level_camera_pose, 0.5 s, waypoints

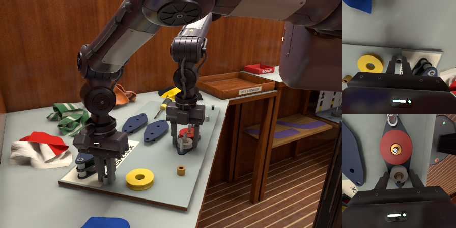R 45 381 721, 0 100 0, 96 0 -29, 57. L -160 384 538, 0 100 0, -96 0 29, 17. Base. Camera 416, 0 37 93, 100 0 0
R511595430500600500596500471057 L460596385500600500404500529017 B500500500

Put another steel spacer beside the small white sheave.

R512584433500600500596500471057 L461586385500600500404500529008
